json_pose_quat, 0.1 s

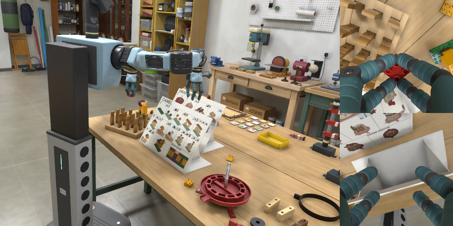R 356 -443 1101, 0 0 -100, -65 -76 0, 45, tips 19 -31 131, 19 31 131, -19 30 131, -19 -31 131. L 426 38 1001, 0 0 -100, 92 39 0, 0, tips 19 7 130, 19 -8 130, -19 -8 130, -19 9 130. Base. Camera -974 -1073 1501, 82 47 -33, 52 -85 7
{"right": {"position": [0.356, -0.443, 1.101], "rotation": [0.000, 0.939, -0.345, 0.002], "gripper": 0.045, "thumb": [0.019, -0.031, 0.131], "index": [0.019, 0.031, 0.131], "middle": [-0.019, 0.030, 0.131], "ring": [-0.019, -0.031, 0.131]}, "left": {"position": [0.426, 0.038, 1.001], "rotation": [0.001, -0.551, -0.834, -0.001], "gripper": 0.000, "thumb": [0.019, 0.007, 0.130], "index": [0.019, -0.008, 0.130], "middle": [-0.019, -0.008, 0.130], "ring": [-0.019, 0.009, 0.130]}, "base": [0.000, 0.000, 0.000]}

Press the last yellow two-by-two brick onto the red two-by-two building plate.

{"right": {"rotation": [0.001, 0.938, -0.346, 0.002], "middle": [-0.019, 0.031, 0.131]}, "left": {"thumb": [0.018, -0.003, 0.125], "index": [0.019, 0.009, 0.121], "middle": [-0.019, 0.009, 0.121], "ring": [-0.019, -0.008, 0.121]}, "base": [-0.021, -0.009, -0.092]}
